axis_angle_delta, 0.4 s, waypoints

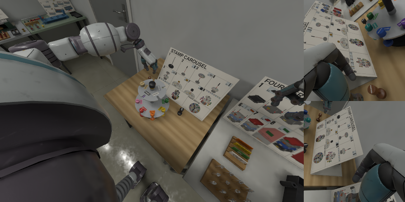R 621 -163 315, 10 -5 -99, 50 87 0, 16, tips 21 33 153, 23 83 154, 9 55 93. L 601 461 126, 17 3 -98, -18 98 0, 19, tips 21 -31 153, 23 -86 155, 9 -54 93. Base. Head 44 57. Camera 186 48 620, 39 38 -84, 69 -72 0

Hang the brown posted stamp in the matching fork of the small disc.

right position: 0.0 0.0 0.0; thumb: 0.0 0.0 0.0; index: 0.0 0.0 0.0; middle: 0.0 0.0 -0.1
left position: -1.2 -0.1 -4.3; rotation: 0.32 -0.91 -0.25 0.1; gripper: 1.9; thumb: 0.0 0.0 0.0; index: 0.0 0.0 0.0; middle: 0.0 0.0 0.0
base: 0.0 0.0 0.0
head: -0.1 -0.1
